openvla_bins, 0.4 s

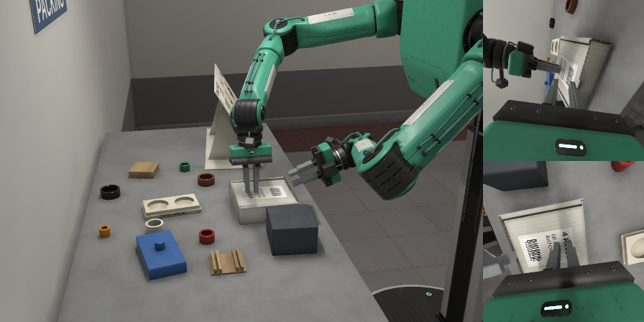R 28 75 1472, 5 97 22, -99 8 -15, 13. L 147 47 1487, -92 39 0, 35 84 41, 22. Base. Camera 1494, -2 -93 -38

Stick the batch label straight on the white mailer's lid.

155 130 134 128 128 128 30 135 124 67 131 135 110 51 128 128 128
